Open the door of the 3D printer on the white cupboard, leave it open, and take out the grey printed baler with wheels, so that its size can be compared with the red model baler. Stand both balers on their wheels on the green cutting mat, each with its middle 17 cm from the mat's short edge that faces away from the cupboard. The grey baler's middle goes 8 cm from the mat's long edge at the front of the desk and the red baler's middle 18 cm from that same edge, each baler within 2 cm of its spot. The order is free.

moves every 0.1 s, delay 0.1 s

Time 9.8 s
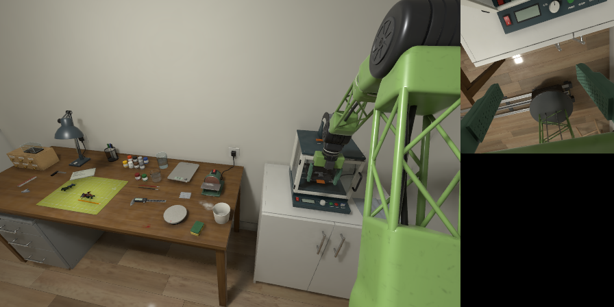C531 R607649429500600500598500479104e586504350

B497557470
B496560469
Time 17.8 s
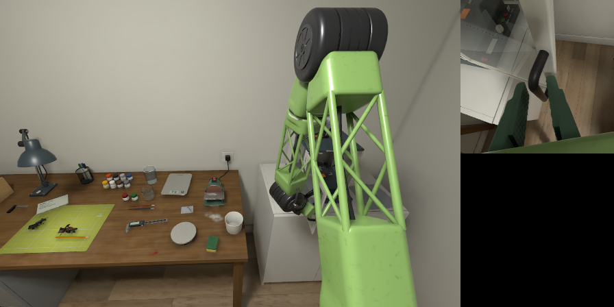C531 R590664399565568534547500412025e550507357

R487485494
R485470492500498500500
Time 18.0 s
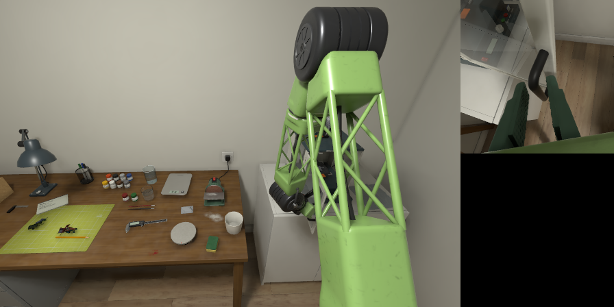C531 R589663399565568534547500412025e549506356

R487459493500496500500
R494451495500494500500
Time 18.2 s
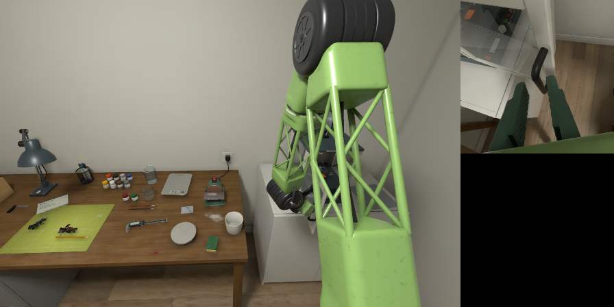C531 R586657397564568535548500412025e548501349

R502448501500492500500
R512451507500489500500
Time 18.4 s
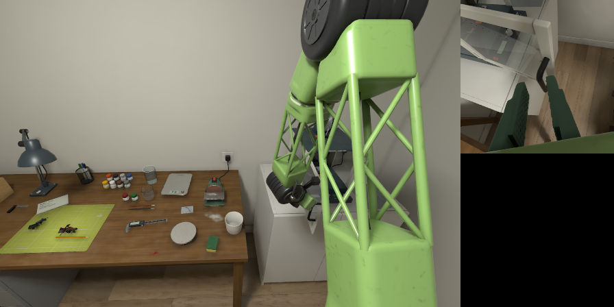C531 R584643396562568539553500415025e549489331

R520457512500486500500
R528473520500484500500
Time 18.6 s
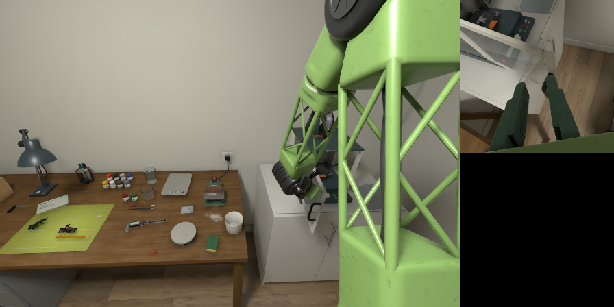C531 R588633398558568545561500421025e554483320

R535488524500483500500
R536498525500484500500
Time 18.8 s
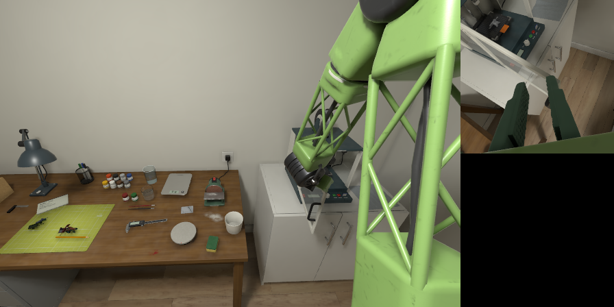C531 R592628402554568550568500427025e557482318

R533500522501485500500
R531500521501486500500
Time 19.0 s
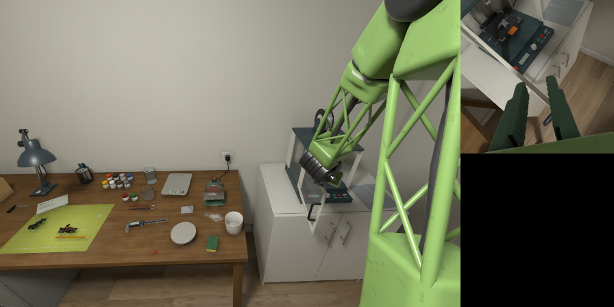C531 R602627408546568557578500438025e567483318

R529502520500487500500
R527502519500488500500
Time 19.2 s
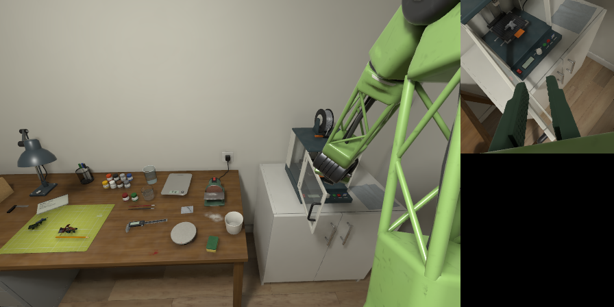C531 R609627413540568562584500446025e573484319

R525503519500488500500
R525505521501488500500
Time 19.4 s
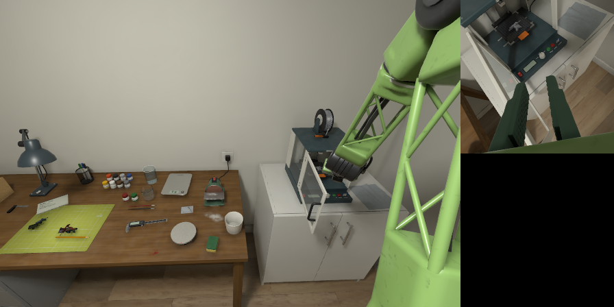C531 R615628417534568565589499454025e578485320

R524509523501489500500
R524513526501489500500
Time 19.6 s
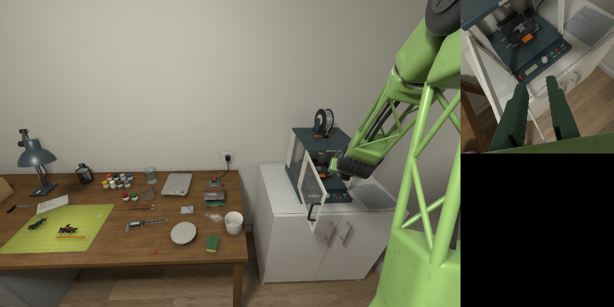C531 R620629422528568568593500462025e584488324

R523518531501488500500
R521525537502487500531
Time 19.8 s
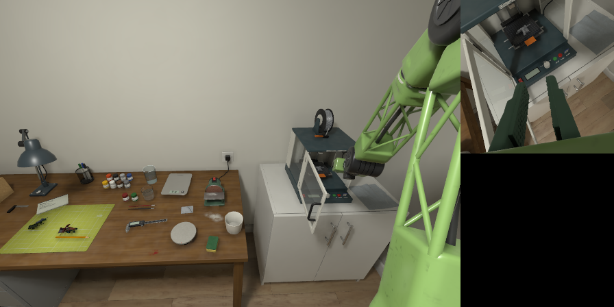C531 R624631426524568570595500468025e587490326

R518531540502488500500
R516532540502490500500
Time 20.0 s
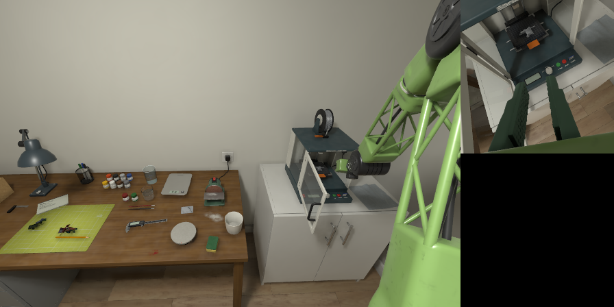C531 R629637434517567572597500477025e594495334

R514532540502491500500
R512533542502491500500
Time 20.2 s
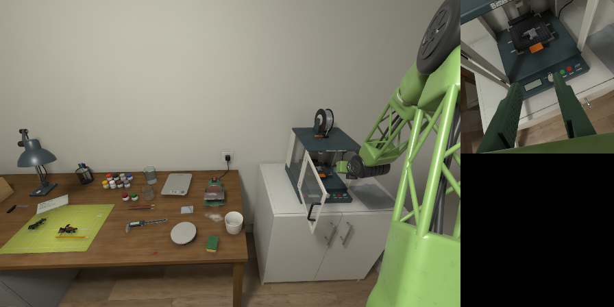C531 R633644443511566574599500485048e600503342

R511532542502492500500
R509531543502493499500
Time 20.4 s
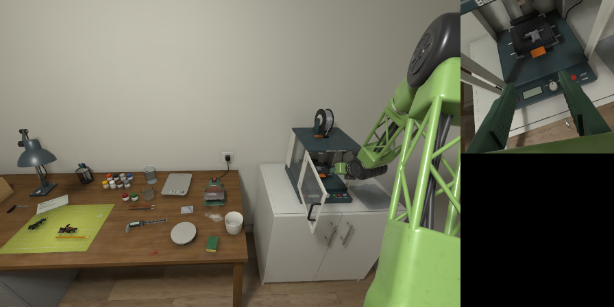C531 R636653454505566575600501493056e608515354

R506530544502494499500
R503530546502496500500
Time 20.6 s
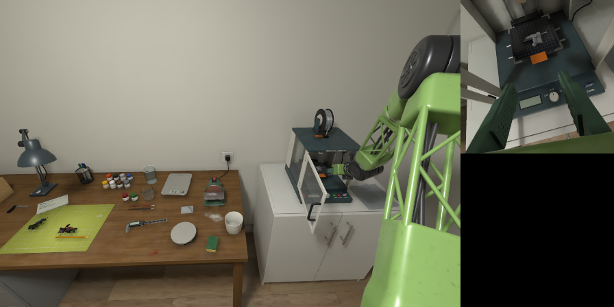C531 R638660464501565576600500498056e611523362

R502528545502497500500
R501525543
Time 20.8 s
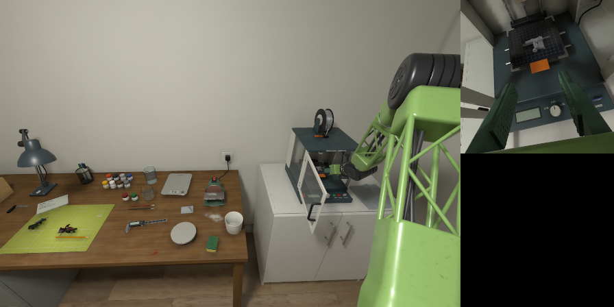C531 R639667474499564577600500501056e613531369

R500519534501498500500
R499513523
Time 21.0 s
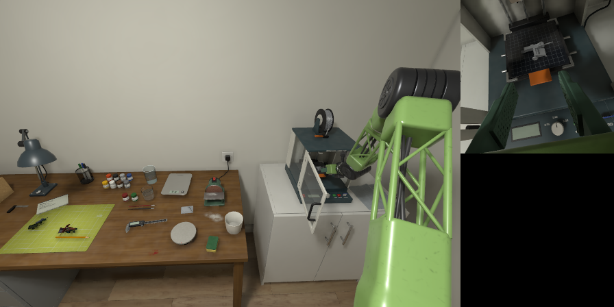C531 R639671481498564577600500502056e613535372

R499506511
R499501504
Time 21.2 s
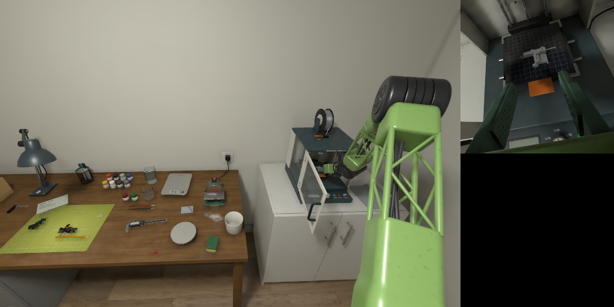C531 R639674486497564577600500504056e613540376

hold
hold
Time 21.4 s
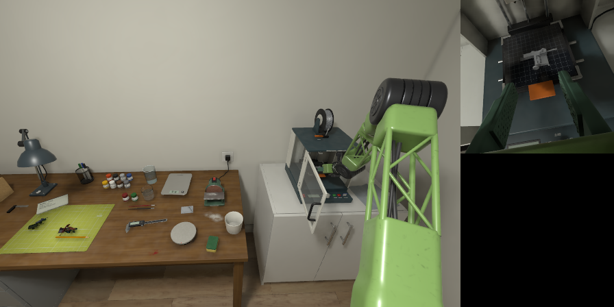C531 R639674487497563577600500503056e613540376

R500503507501500500500
R499505515502500500500
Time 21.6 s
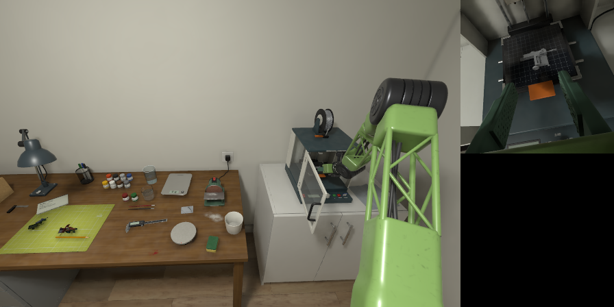C531 R639674487497563578600500503056e613541377

R499510523502501500500
R499512528503501500500
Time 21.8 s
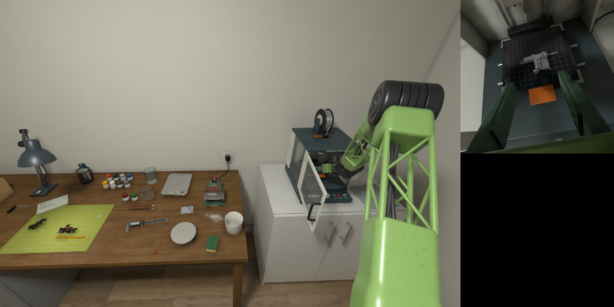C531 R639676491497562578600500503056e613545380

R499514528
R499514525
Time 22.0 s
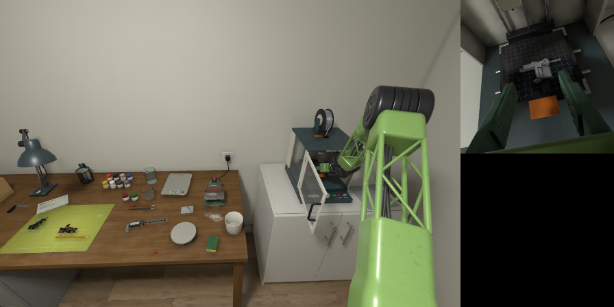C531 R639679498498560580600500503056e613550384

R499510520
R500508514
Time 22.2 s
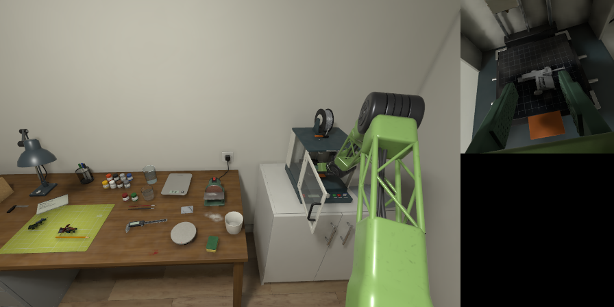C531 R638682503498560580600500503056e612554386

R501505509
R500503505
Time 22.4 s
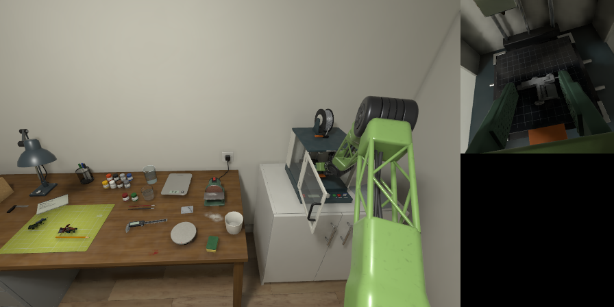C531 R638683505498560580600500503056e612555387

hold
hold
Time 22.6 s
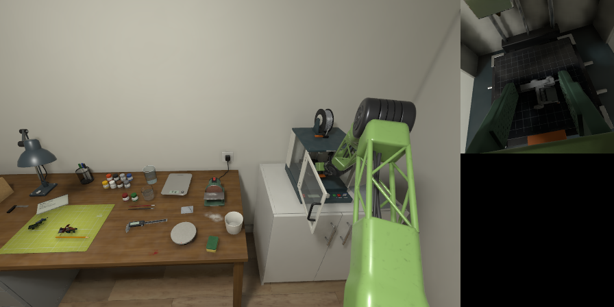C531 R638684506498560580600500503056e612556388

R501499500500501500477
hold
